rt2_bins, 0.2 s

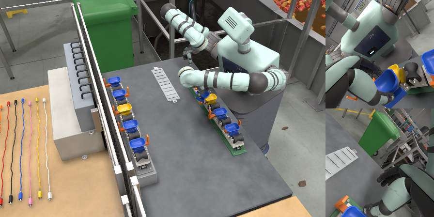R 308 -221 991, 0 -3 -100, -32 -95 2, 53, tips 13 6 104, 18 72 105, 4 72 105. L 440 48 996, -13 -2 -99, 97 21 -13, 38, tips 13 -13 104, 18 -64 105, 4 -64 105. Base. Camera 1245 803 1904, -43 -59 -68, -79 61 -2

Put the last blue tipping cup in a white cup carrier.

0 128 128 128 128 128 128 86 128 128 128 128 128 128 128 128 128 111 107 131 128 128 174 180 128 128 128 128 128 128 128 128 128 128 128 128
